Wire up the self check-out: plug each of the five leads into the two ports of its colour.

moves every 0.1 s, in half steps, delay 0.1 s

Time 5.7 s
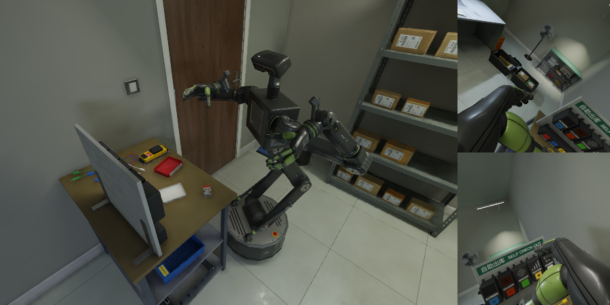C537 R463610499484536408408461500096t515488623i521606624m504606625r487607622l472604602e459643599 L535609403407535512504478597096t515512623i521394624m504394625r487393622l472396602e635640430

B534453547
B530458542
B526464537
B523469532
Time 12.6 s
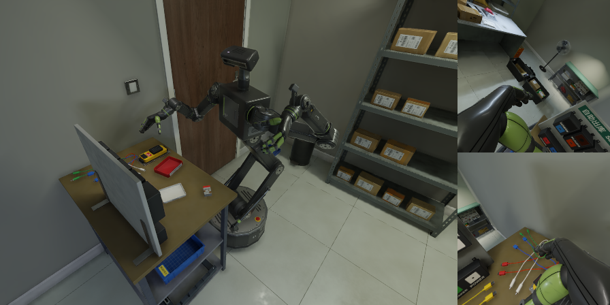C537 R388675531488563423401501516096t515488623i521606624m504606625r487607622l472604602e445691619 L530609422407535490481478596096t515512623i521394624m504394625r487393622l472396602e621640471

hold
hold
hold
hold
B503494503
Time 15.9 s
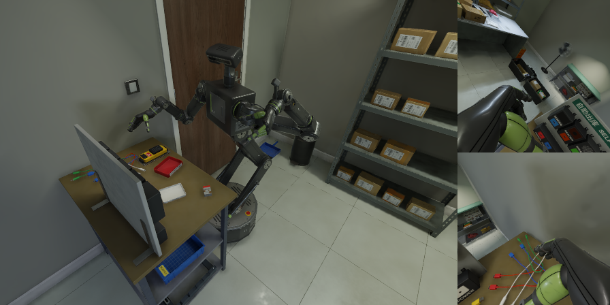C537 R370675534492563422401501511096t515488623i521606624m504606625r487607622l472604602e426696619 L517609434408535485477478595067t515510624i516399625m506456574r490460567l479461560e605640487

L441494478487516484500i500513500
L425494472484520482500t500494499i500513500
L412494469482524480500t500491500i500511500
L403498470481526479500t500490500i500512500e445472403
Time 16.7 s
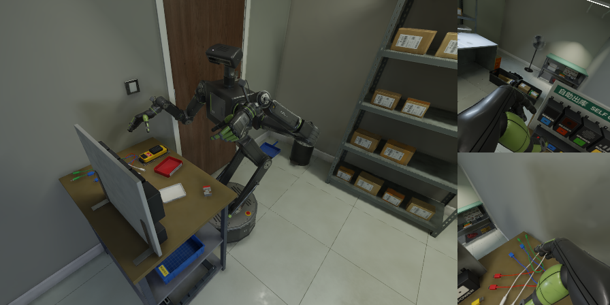C537 R369675534492563423401501511096t515488623i521606624m504606625r487607622l472604602e426697619 L486610423417556502504503600028t515485625i516428626m506456574r490460566l479461560e588628456

L395526489484526487500t501492498i501512497m500500499r500499499l500500499
L399534495488522490500t500498499i499501499m500501500r500499500l500500499
L400542499490522490500t500487498i500508498m500500499r500500499l500500499
L404548507490522490500t499501500i499495501m500500501r500500501l500500501
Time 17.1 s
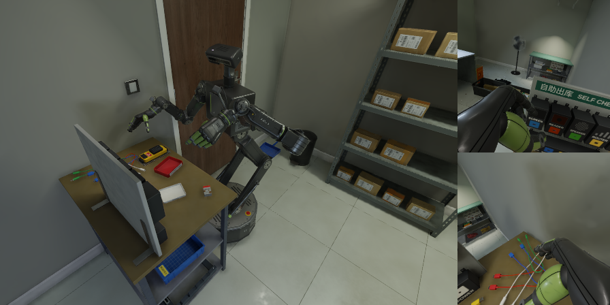C537 R369675534492563423401501511096t515488623i521606624m504606625r487607622l472604602e426697619 L466615420424564509522512597019t516479624i516435624m506456574r490460566l479461559e571629441

L407552512491520492500t500493499i500506499m500500499r500500499l500500499
L412558519492518494500t500503501i499494501m500500501r500500501l500500501e436514474
L417562525495518493500
L425564532497518495500
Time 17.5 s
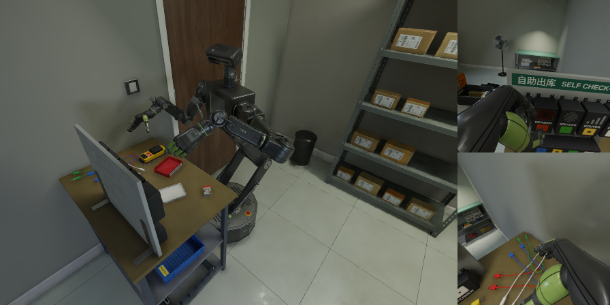C537 R369675534492563423401501511096t515488623i521606624m504606625r487607622l472604602e426696619 L443628422432571517540516590012t515473623i515436624m506457573r490460565l478461559e555633433

L428570534498518496500
L433572538499516494500
L436574541499514494500
L438574545501514496500
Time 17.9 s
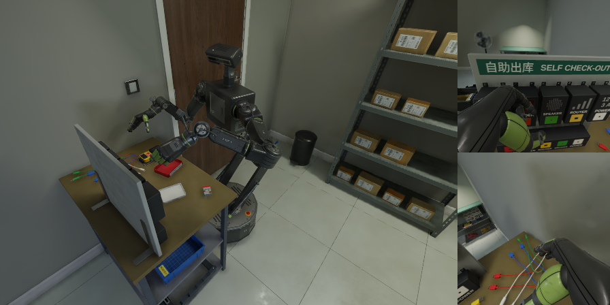C537 R369675534492563423401501511096t515488623i521606624m504606625r487607622l472604602e426696619 L428644429438574525552516584018t515476624i515430625m506457574r490460566l478461560e543638430

L441574547501514496500
L444576550501512496500
L446576551502512494500e447534505
L449576554504512495500e447530508
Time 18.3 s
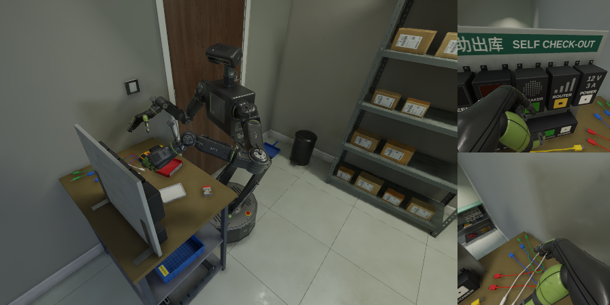C537 R369675534492563423401501511096t515488623i521606624m504606625r487607622l472604602e426696619 L415660439443576532561513578018t515476624i515430625m506457574r490460566l478461560e531646430

L450576555504512495500
L455578556504510495500
L456578560504510495500
L458578558505510494500
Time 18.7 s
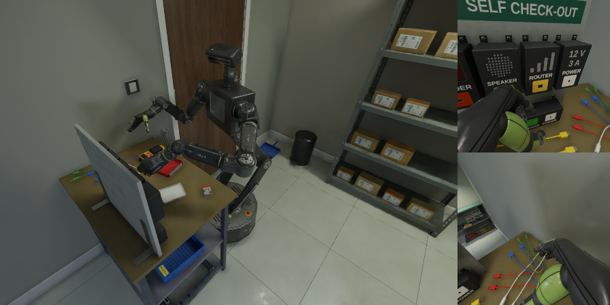C537 R369675534492563423401501511096t515488623i521606624m504606625r487607622l472604602e426696619 L405675449449577538568509573018t515476624i515430625m506457574r490460566l478461560e519653433

L458578558505510494500
L461582554504510495500e453536526
L466590547503508497500e459538528
L477590535503506497500
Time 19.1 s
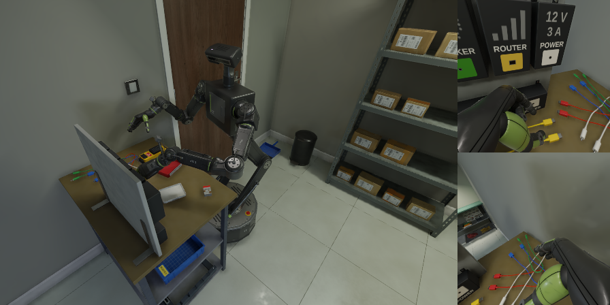C537 R369675534492563423401501511096t515488623i521606624m504606625r487607622l472604602e426696619 L396692462456578545573503568018t515476624i515430625m506457574r490460566l478461560e509662438

L488586521
L495568509
L500546503500500500500
L503520500
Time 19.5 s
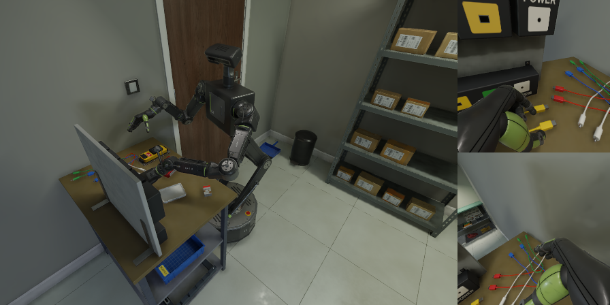C537 R369675534492563423401501511096t515488623i521606624m504606625r487607622l472604602e426696619 L391713468459578548576500565018t515476624i515430625m506457574r490460566l478461560e504670444

hold
L502498501
hold
hold
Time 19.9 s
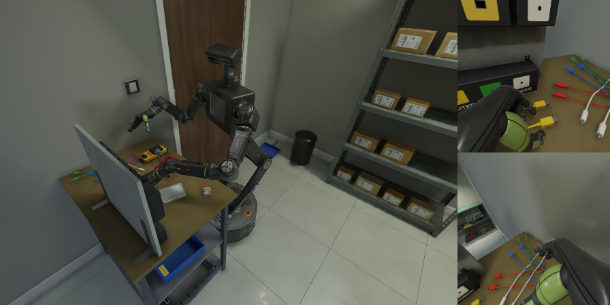C537 R369675534492563422401501511096t515488623i521606624m504606625r487607622l472604602e426696619 L391716468459578548576500565018t515476624i515430625m506457574r490460566l478461560e504671444

hold
hold
L503496500
hold
L503496500
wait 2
L492504506
L483512512500502500500
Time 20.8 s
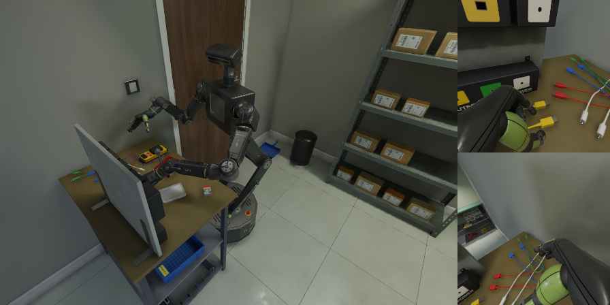C537 R369675534492563423401501511096t515488623i521606624m504606625r487607622l472604602e426696619 L391716468459578548576500565018t515476624i515430625m506457574r490460566l478461560e504671444

L476524517500504500500
L475530518
L484530513
L495522506
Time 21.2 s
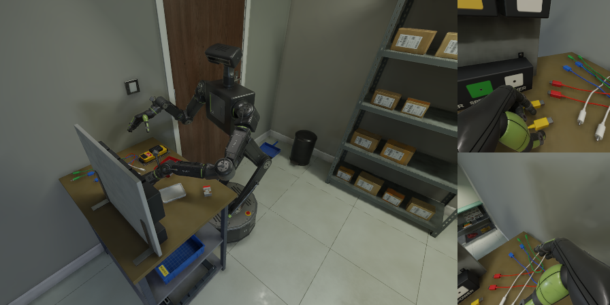C537 R369675534492563423401501511096t515488623i521606624m504606625r487607622l472604602e426696619 L387720471460578548577500564018t515476624i515430625m506457574r490460566l478461560e499673448

L502510501
hold
Lt499495500i500503500
hold
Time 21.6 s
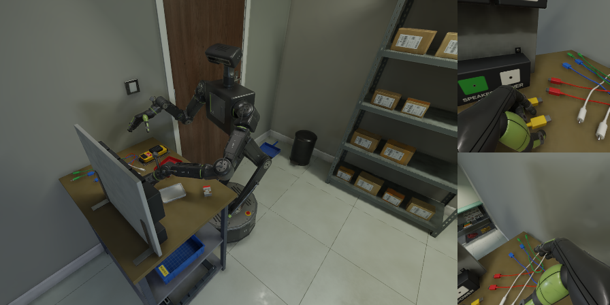C537 R369675535492563422401501511096t515488623i521606624m504606625r487607622l472604602e426696619 L385723472460578548577500564018t516476624i515430625m506457574r490460566l478461560e498675450

Lt499495500i500504500
L501502498t499495500i500504500
Lt498495500
Li500504500
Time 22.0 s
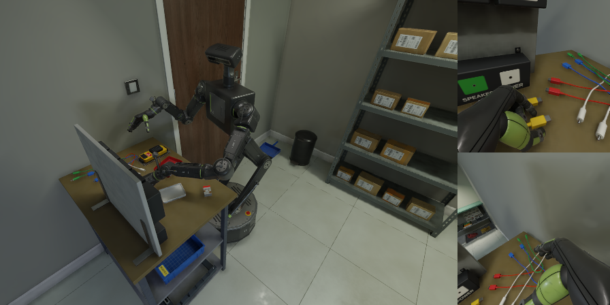C537 R369675535492563422401501511096t515488623i521606624m504606625r487607622l472604602e426696619 L385724472460578548577500564012t517472625i515433625m506457574r490460566l478461560e498675450

Lt498495499i500504500
L503502500500500500500t498494499i500504500
Li500504500
Lt498501500i500503500
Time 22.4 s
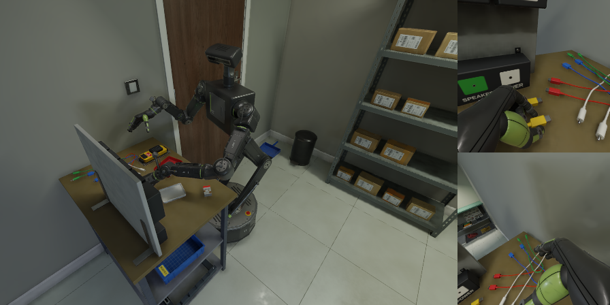C537 R369675535492563422401501511096t515488623i521606624m504606625r487607622l472604602e426696619 L385723472460578549577500564006t516467624i515437625m506457574r490460566l478461560e498675450

Lt499492497i501509497m500500499r500500499l501500499
Lt501483494i503517494m500500497r500500497l501500497
Lt502475490i504523490
Lm500500497r500500497l501500497
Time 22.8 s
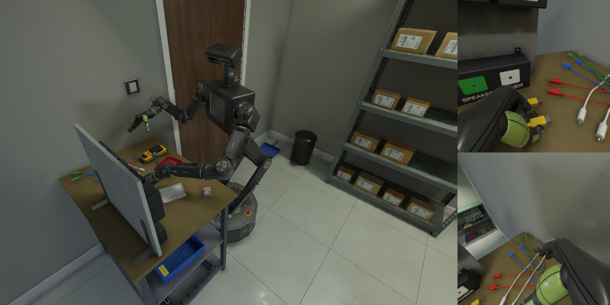C537 R369675535492563422401501511096t515488623i521606624m504606625r487607622l472604602e426696619 L385724472460577549577500564003t516466624i516439625m506457573r490460565l479461559e498675450

Li504522490m500500497r500500497l501500497
Lm500500497r500500497
Lm500500497r500500497l500500498
Li504522491m500500497r500500497l500500498
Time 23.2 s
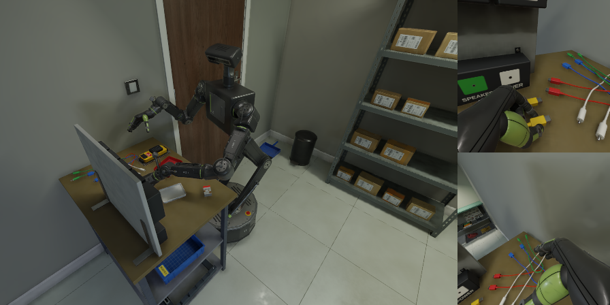C537 R369675535492563422401501511096t515488623i521606624m504606625r487607622l472604602e426696619 L385724472460578549577500564002t517465624i516440625m506456569r490460561l479461555e498675450

hold
Lm500500497r500499498l500499498
hold
Lm500500497r500499498
hold
Lm500499498r499499499l500499499
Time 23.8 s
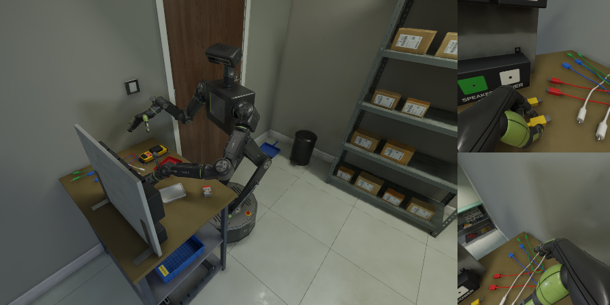C537 R369675535492563422401501511096t515488623i521606624m504606625r487607622l472604602e426696619 L385724472460578549577500564003t517465624i516440625m507456565r490459558l479460552e498675450

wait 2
L503496500r500498499
L503488500
L501478498t501480492i503520492e498486490
L501468498t500487496i502512496l500499499e499482489
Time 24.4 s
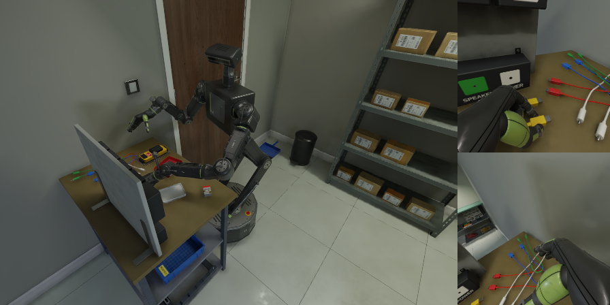C537 R369675534492563423401501511096t515488623i521606624m504606625r487607622l472604602e426696619 L385723472460578548577500564003t516465624i516439625m507455563r490457556l478459551e498675449

L503460500t500490497i502510497e500482487
L503452503e499482489
L503444500502500501500e500480487
L503436500502498504500i501510497e501478486
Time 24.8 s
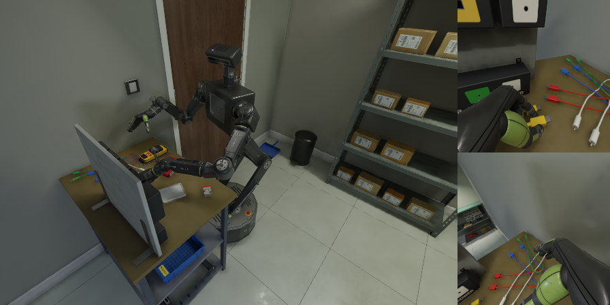C537 R369675534492563422401501511096t515488623i521606624m504606625r487607622l472604602e426697619 L385714472460578549577500564004t516466624i516439625m507455563r490457556l478458550e498671447

L503430500505496504500
L503424500505496504500
L504416501505496504500
L503408503506496505500
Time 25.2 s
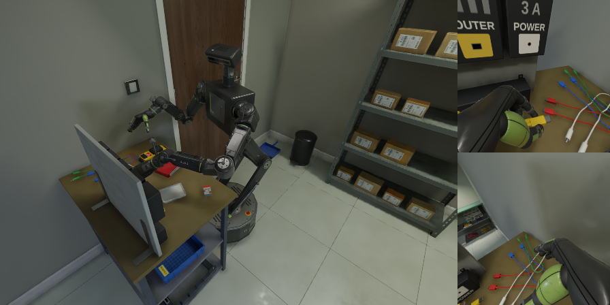C537 R369675534492563422401501511096t515488623i521606624m504606625r487607622l472604602e426697619 L385699472456575549575501566004t516466624i515439625m507455563r490457556l478458550e499666444

L504400501506494505500e497462485
L506394499506494505500e494458485
L504392501508494506500e496460486
L504392501506492508500
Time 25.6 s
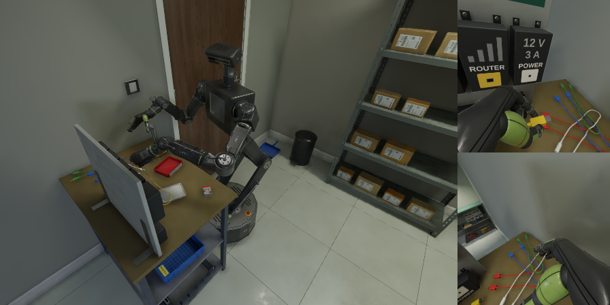C537 R369675534492563422401501511096t515488623i521606624m504606625r487607622l472604602e426696619 L386678472451571551572500569004t516466624i515439625m507455563r490457556l478458550e499659440

L506388499508490509500
L508390499509490508500
L508390499508492509500e491458492
L508390499508492509500e489454494
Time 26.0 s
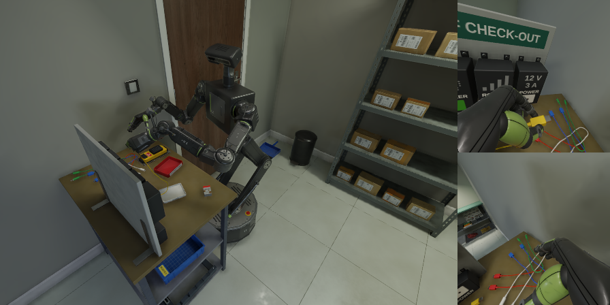C537 R369675534492563422401501511096t515488623i521606624m504606625r487607622l472604602e426696619 L386654472444565551567500574004t516466624i515439625m507455563r490457556l478458550e497652439

L508390496508490509500e487456497
L508390496508490509500e484456500
L509390495506490508500e487454500
L512390492506488508500e485452503
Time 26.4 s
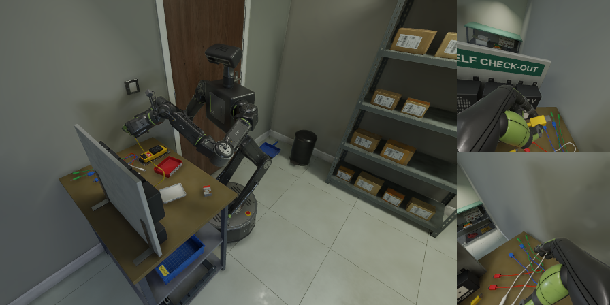C537 R369675534492563423401501511096t515488623i521606624m504606625r487607622l472604602e426696619 L387631471436558550562500579004t516466624i515439625m507455563r490457556l478458550e495642438

L518392491506488508500e487448503
L522396489505488509500e493452502
L528398484505488509500e499452502
L534400481504488508500e506452499
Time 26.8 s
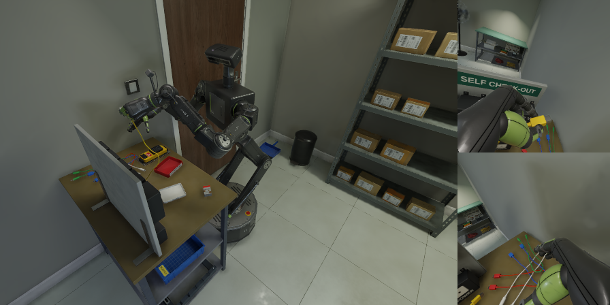C537 R369675535492563422401501511096t515488623i521606624m504606625r487607622l472604602e426697619 L390608468428552546554500584004t516466624i515439625m507455563r490457556l478458550e493631438

L542410477505486507500
L547412477505486507500
L550424474503486505500t502490497l500500501
L553430473502488507500
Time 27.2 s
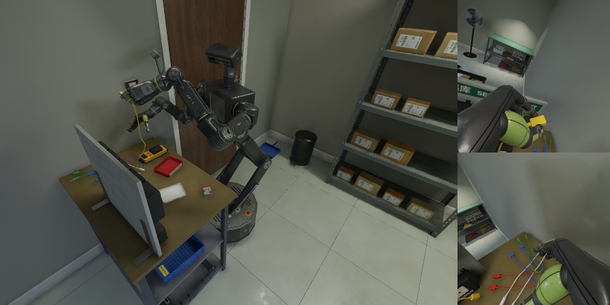C537 R369675534492563422401501511096t515488623i521606624m504606625r487607622l472604602e426696619 L399589463421547540546500589004t516466624i515439625m507455563r490457556l478458550e495622438

L553436476502488507500
L550444476502488504500
L546452478500490503500
L546460478500490503500e524478496
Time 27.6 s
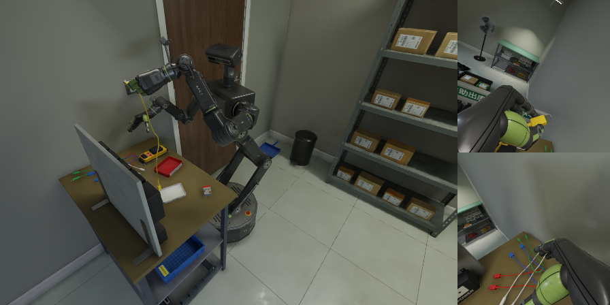C537 R369675534492563423401501511096t515488623i521606624m504606625r487607622l472604602e426696619 L409576457416543534537500593004t517466624i515439625m507455563r490457556l478458551e499615437

L545468480500492503500e528482494
L546474481500492503500
L545480483502494501500
L540488483502494501500
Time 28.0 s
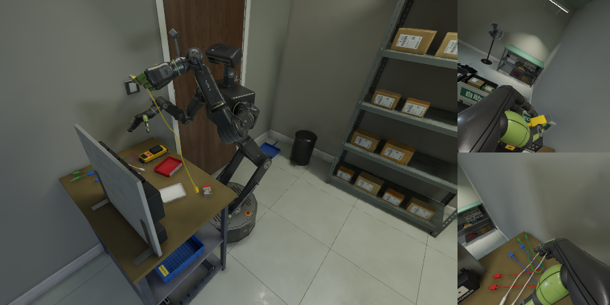C537 R369675534492563422401501511096t515488623i521606624m504606625r487607622l472604602e426696619 L418570452413541528531500595004t517466624i515439625m507455563r490457556l478458551e505611436

L529492487
L518494494500498500500
L508496499
hold
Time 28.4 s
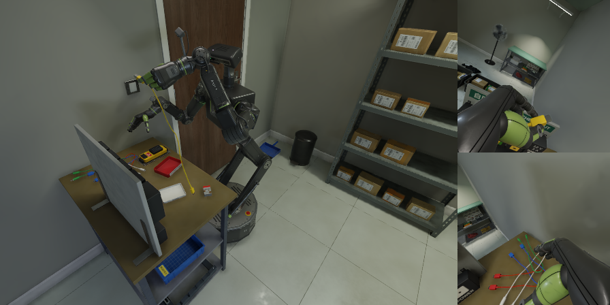C537 R369675534492563423401501511096t515488623i521606624m504606625r487607622l472604602e426696619 L423569450413541527529500596004t517466624i515439625m507455563r490457556l478458551e509611435

hold
L503498503
hold
Le492506501
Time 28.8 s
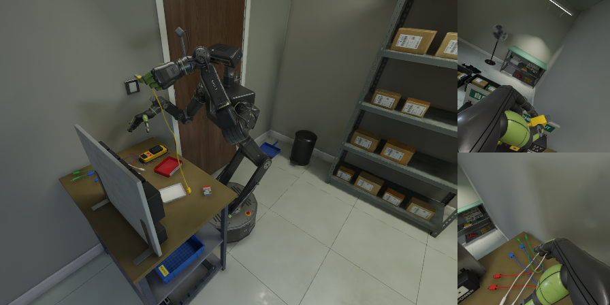C537 R369675534492563423401501511096t515488623i521606624m504606625r487607622l472604602e426696619 L423569450413541527529500596004t517466624i515439625m507455563r490457556l478458551e509611435

Le473514504
Le458526507
Le450530511
Le446528515
